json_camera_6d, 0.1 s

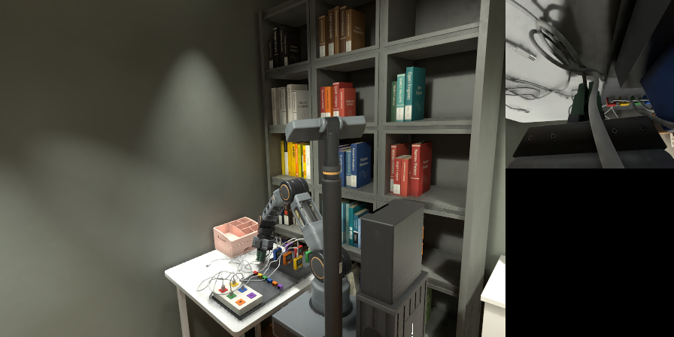R 41 454 1450, -14 99 -8, 78 6 -63, 3. Base. Camera 762, -6 -98 -18
{"arm": {"position": [0.041, 0.454, 1.450], "rotation": [0.613, 0.150, 0.776, 0.777, 0.064, -0.626], "gripper": 0.003}, "base": [0.000, 0.000, 0.000]}

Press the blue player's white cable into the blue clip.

{"arm": {"position": [0.041, 0.454, 1.450], "rotation": [0.614, 0.149, 0.775, 0.776, 0.066, -0.627], "gripper": 0.004}, "base": [0.000, 0.000, 0.000]}
